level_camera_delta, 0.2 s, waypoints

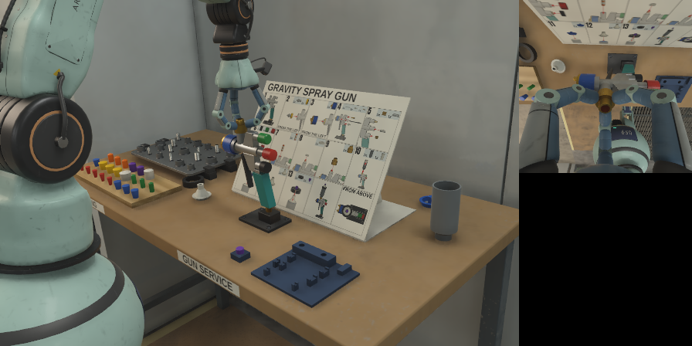R -60 278 1028, 0 100 0, 24 0 -97, 22, tips 0 -19 131, 16 10 131, -17 9 132. Base. Camera 1268, -2 35 94, 100 7 0

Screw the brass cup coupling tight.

R500500500500551500486t500499500i500499500m501500500 B500500500
